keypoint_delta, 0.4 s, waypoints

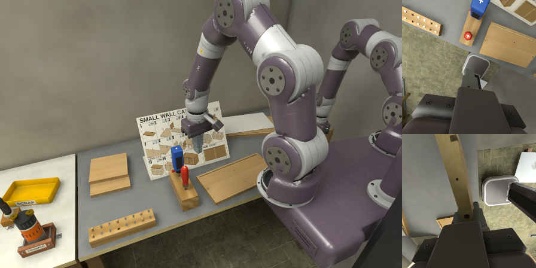R 490 690 907, 0 100 0, 45 0 -89, 22. L -19 531 677, 0 100 0, 82 0 57, 0. Base. Camera 1659, -1 57 82, 100 2 0

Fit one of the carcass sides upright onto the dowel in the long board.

R500493500505500491496500510 L500500500 B500500500
